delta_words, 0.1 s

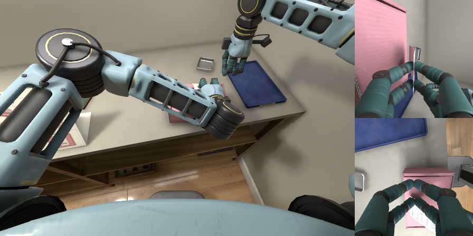R 194 359 429, 0 100 0, 0 0 -100, 0, tips 19 -6 130, 19 7 130, -19 8 130, -19 -5 130. L 100 375 358, 0 47 88, 0 -88 47, 0, tips 19 6 130, 19 -5 130, -19 -6 131, -19 5 129. Base. Head 0 58. Camera 535, 0 85 53, 100 0 0

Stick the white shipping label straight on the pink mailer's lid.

R left 42 down 18 near 1 tipaway 0t500502499i500496499m500497499r500503499 L left 1 down 15 near 2 tipaway 0t500492496i499513493m499514492r499487493 B500500500
